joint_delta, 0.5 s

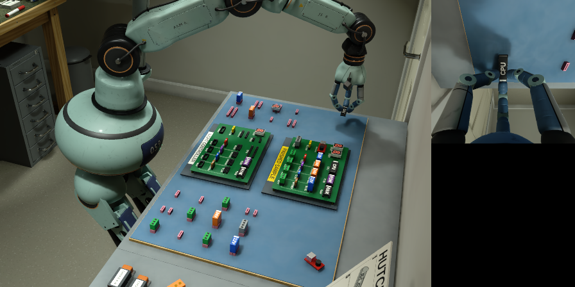R joints -23 51 55 -4 67 -127, 594 251 924, 0 0 -100, -87 49 0, 14, tips 0 -15 146, 12 8 147, -13 7 146. Torso joints 269. Base. Camera 677 -1129 1684, -29 78 -56, 94 35 1

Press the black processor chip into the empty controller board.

R561329806505365439486t500506497i491493495m509495496 B500500500
